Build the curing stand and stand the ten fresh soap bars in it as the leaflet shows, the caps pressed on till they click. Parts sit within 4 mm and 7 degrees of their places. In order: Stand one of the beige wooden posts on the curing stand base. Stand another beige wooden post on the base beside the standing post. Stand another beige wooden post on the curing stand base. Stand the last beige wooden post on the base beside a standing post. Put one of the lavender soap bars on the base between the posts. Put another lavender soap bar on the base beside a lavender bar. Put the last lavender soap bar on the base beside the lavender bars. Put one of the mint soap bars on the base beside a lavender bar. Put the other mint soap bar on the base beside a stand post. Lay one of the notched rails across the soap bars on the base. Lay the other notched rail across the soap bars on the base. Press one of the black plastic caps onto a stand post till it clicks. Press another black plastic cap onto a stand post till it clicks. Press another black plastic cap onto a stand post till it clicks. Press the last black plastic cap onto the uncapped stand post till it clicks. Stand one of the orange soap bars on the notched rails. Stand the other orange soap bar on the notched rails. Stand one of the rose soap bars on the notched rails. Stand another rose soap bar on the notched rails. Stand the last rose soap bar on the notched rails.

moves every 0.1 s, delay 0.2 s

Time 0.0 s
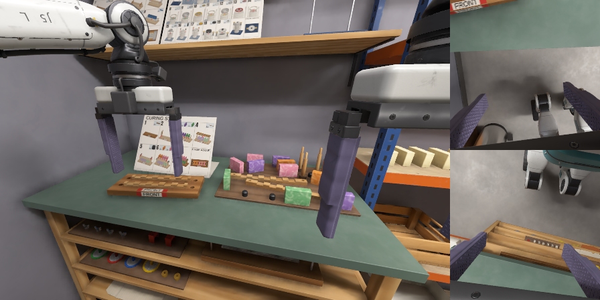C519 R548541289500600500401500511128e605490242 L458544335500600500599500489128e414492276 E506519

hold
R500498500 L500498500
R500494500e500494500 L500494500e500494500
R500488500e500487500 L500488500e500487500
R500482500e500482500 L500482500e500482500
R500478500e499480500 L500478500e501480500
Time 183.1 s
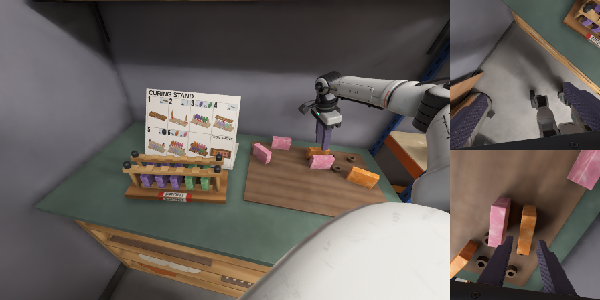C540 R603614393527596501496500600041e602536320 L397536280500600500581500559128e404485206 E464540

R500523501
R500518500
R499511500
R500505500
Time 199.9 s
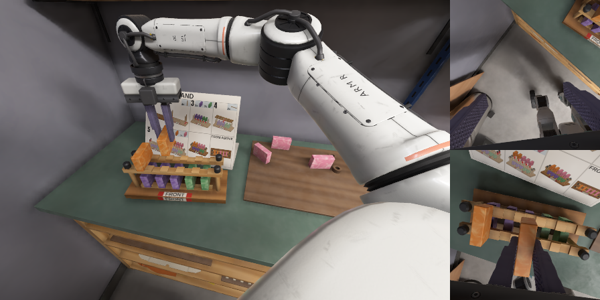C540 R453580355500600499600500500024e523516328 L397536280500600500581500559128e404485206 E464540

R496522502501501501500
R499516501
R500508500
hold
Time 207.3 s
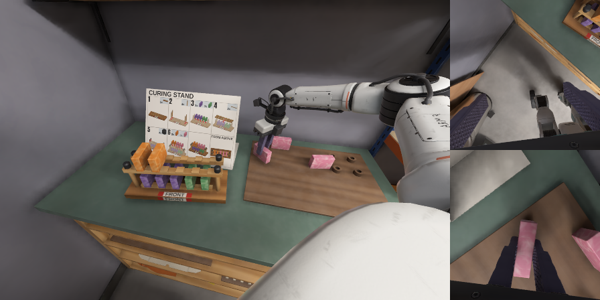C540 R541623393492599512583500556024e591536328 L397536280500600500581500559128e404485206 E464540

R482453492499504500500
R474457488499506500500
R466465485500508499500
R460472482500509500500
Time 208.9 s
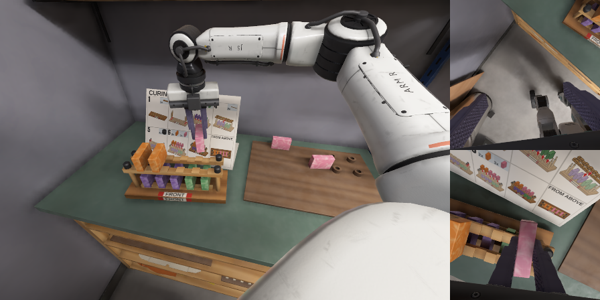C540 R477583364499599513600500510024e550514333 L397536280500600500581500559128e404485206 E464540

R469515487501507501500
R483521493501504501500
R494520498
R499515500
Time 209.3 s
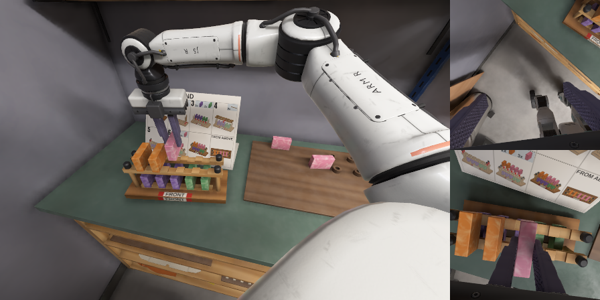C540 R459586356501599514600499496024e532514331 L397537280500600500581500559128e404485206 E464540

R500508500
hold
hold
hold
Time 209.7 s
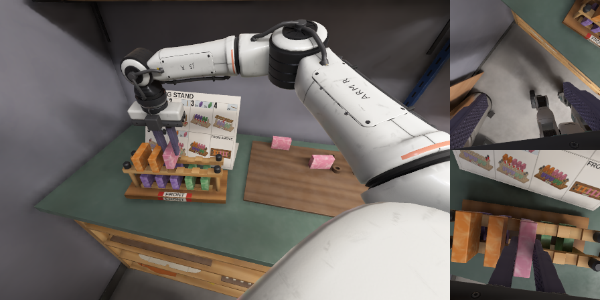C540 R457593355501599514600500494024e530517331 L397536280500600500581500559128e404485206 E464540

R501504500500499500500
R502508499
R501510499501499500500
R500508500
R500506500
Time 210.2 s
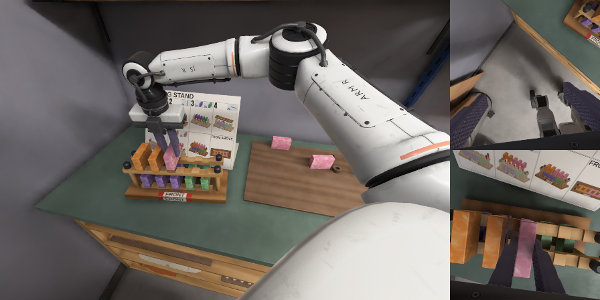C540 R458594355501599514600500495024e531518331 L397536280500600500581500559128e404485206 E464540

R500505500
hold
hold
R500501500
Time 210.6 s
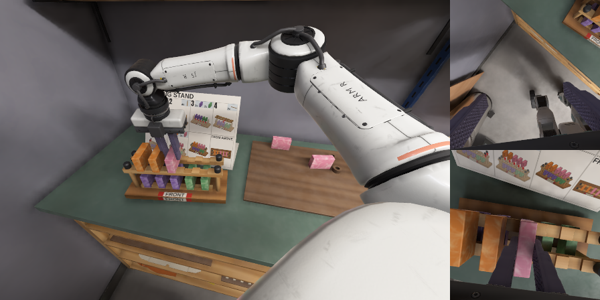C540 R458598355500599515600500496024e531519332 L397536280500600500581500559128e404485206 E464540

R500502500500500500515
hold
hold
hold
R500497500
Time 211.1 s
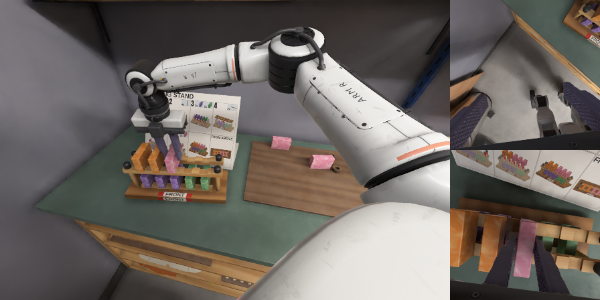C540 R458598355500599514600500496039e531519332 L397536280500600500581500559128e404485206 E464540

R500487500
R501475500
R504463500
R509456501500500500540
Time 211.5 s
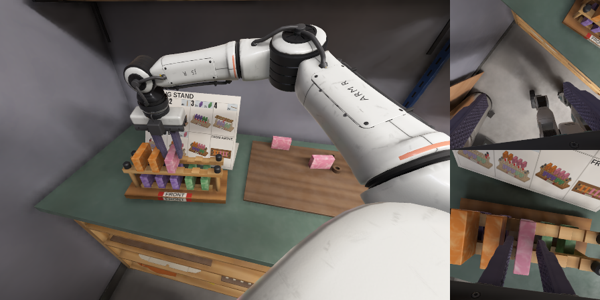C540 R458594355500599515600500496039e531519332 L397536280500600500581500559128e404485206 E464540

R524462505501501500540
R539474508501502499540
R548489511501502499540
R550502513501502500540e547498503
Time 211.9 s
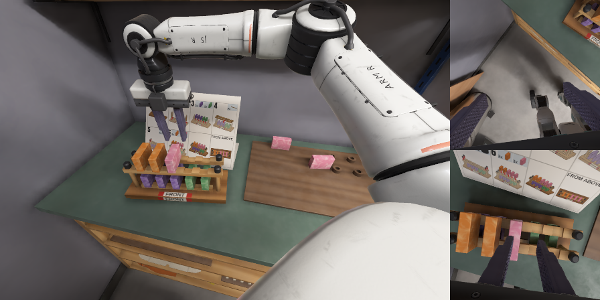C540 R466578357500599516600500495039e537511331 L397537280500600500581500559128e404485206 E464540

R550510514501502500540
R549513515501502499529
R548516516501502499500
R547518517501502499500
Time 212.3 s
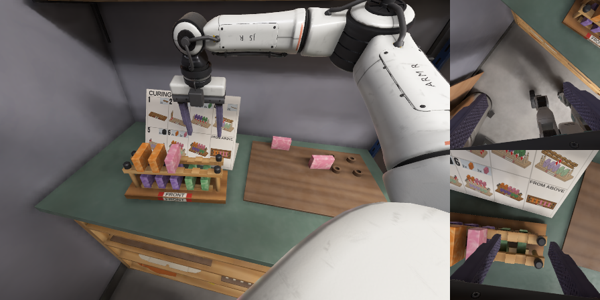C540 R487579362501598518600501492092e558511332 L397537280500600500581500559128e404485206 E464540

R546519519501502499500
R545519520502502499500
R545519521
R544519523501502499500e528513491
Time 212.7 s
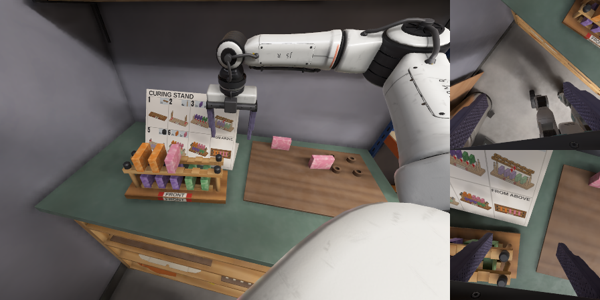C540 R508587371502598520599500489108e575517331 L397537280500600500581500559128e404485206 E464540

R544519524502502499500e524512491
R542518525502502500500e522512491
R542519526502502500500
R542519528502502499500
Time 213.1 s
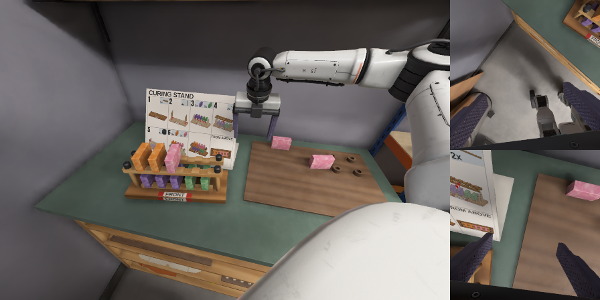C540 R528595381503598522599500487108e589524327 L397536280500600500581500559128e404485206 E464540

R541519529502502499500
R539519530502502499500
R538518531502502500500
R537518532502502500500
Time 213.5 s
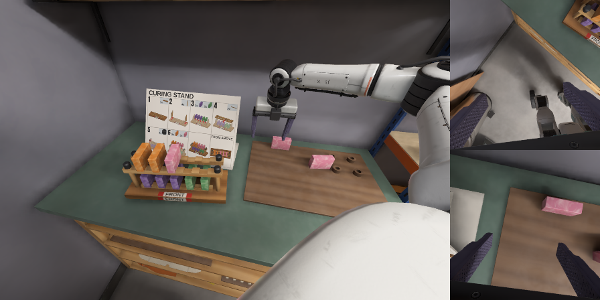C540 R546604393504597524599500484108e596529324 L397536280500600500581500559128e404485206 E464540

R534516529502502499500
R528513526
R520510521502501500500
R513507515
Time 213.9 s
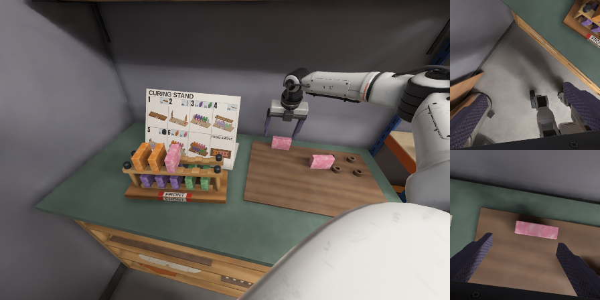C540 R562611407505597525598500481108e595533325 L397536280500600500581500559128e404485206 E464540

R507503507
hold
hold
hold
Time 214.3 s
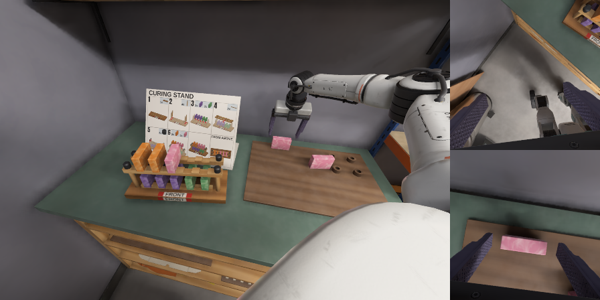C540 R567614412505596527598500481108e593534326 L397536280500600500581500559128e404485206 E464540

R499506501
R499513501
R499517500
R500519500
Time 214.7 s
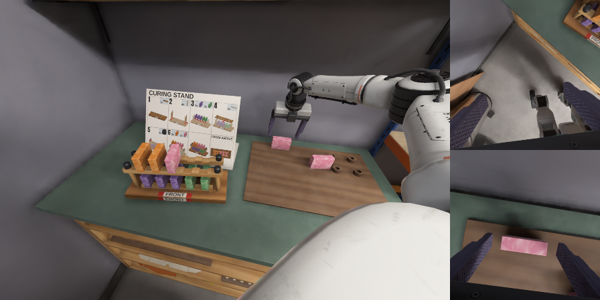C540 R567616412505596527598500481108e593534327 L397536280500600500581500559128e404485206 E464540

R500516500
R500511500
hold
R500501500
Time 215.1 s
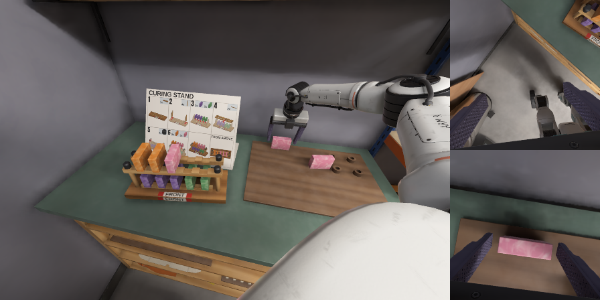C540 R567623412505596527598500481108e592536328 L397536280500600500581500559128e404485206 E464540

hold
hold
R500500500500500500460
R500500500500500500460
R500500500500500500460
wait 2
R500500500500500500460
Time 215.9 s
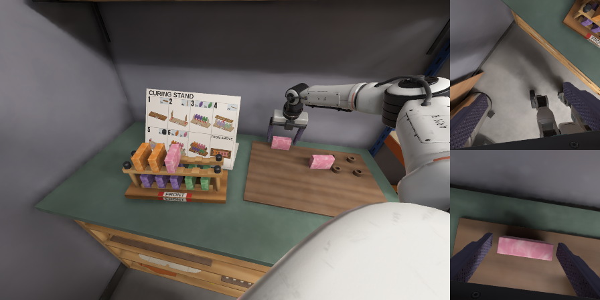C540 R567624412505596527598500481108e591537328 L397536280500600500581500559128e404485206 E464540

R500500500500500500490
R500500500500500500490
R499493499500500500490
R498482498500499500500
R489474494500495500500
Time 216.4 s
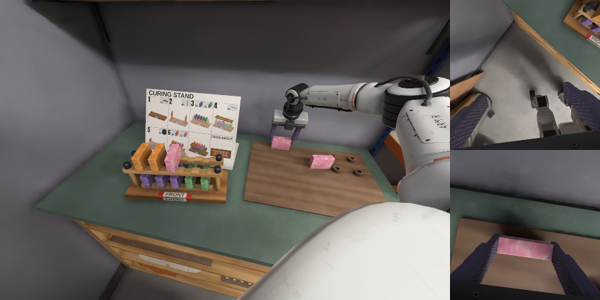C540 R567624412505596527598500481083e591537328 L397536280500600500581500559128e404485206 E464540

R476472487500488500500
R467474482500484499500
R464478480500482500500
R464481479499482500500
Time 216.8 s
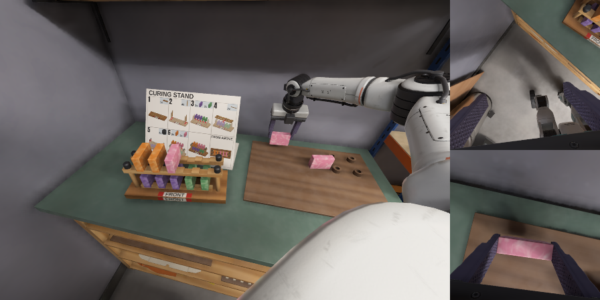C540 R561614409503596528599500490083e595534325 L397536280500600500581500559128e404485206 E464540

R464483479499482500500
R463482479499482500500
R463482479499482501500e497492501
R463482479500481501500
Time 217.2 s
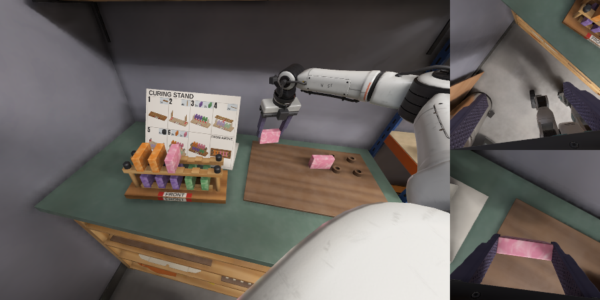C540 R545605400496596528599499517083e596533324 L397536280500600500581500559128e404485206 E464540

R464482479500481500500
R464482479500482500500
R463482479499482500500
R464482479499482500500
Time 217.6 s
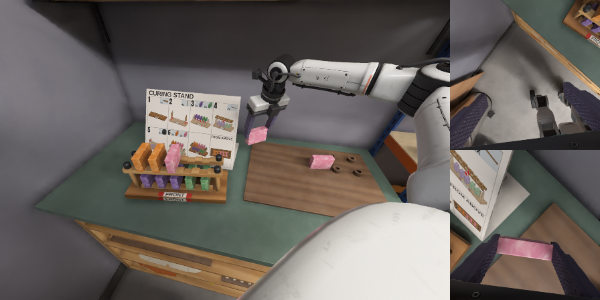C540 R529597390488596525590499544083e595530325 L397537280500600500581500559128e404485206 E464540

R464482478500482500500
R464482478500482501500e486488505
R464482478500482501500
R464482479500482500500
